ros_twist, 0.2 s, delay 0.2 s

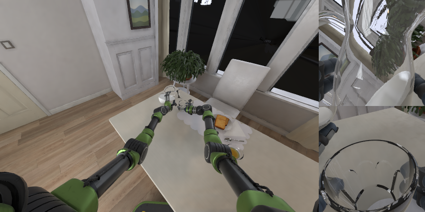R 854 -175 810, 82 36 -44, 41 -91 0, 71, tips 0 -45 145, 12 44 146, -12 43 146. L 893 -67 889, 94 -25 22, 4 -56 -83, 80, tips 0 51 145, 12 -45 147, -12 -47 146. Camera 121 3 1468, 74 4 -67, 5 -100 0

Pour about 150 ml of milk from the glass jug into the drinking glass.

right_twist: {linear: {x: 0.000, y: 0.000, z: 0.000}, angular: {x: 0.00, y: 0.00, z: 0.00}}
right_gripper: {position: 0.056}
right_thumb: {thumb_x: 0.000, thumb_y: 0.000, thumb_z: 0.000}
right_index: {index_x: 0.000, index_y: 0.000, index_z: 0.000}
right_middle: {middle_x: 0.000, middle_y: 0.000, middle_z: 0.000}
left_twist: {linear: {x: -0.002, y: 0.000, z: 0.002}, angular: {x: 0.02, y: 0.00, z: 0.00}}
left_gripper: {position: 0.066}
left_thumb: {thumb_x: 0.000, thumb_y: 0.000, thumb_z: 0.000}
left_index: {index_x: 0.000, index_y: 0.000, index_z: 0.000}
left_middle: {middle_x: 0.000, middle_y: 0.000, middle_z: 0.000}
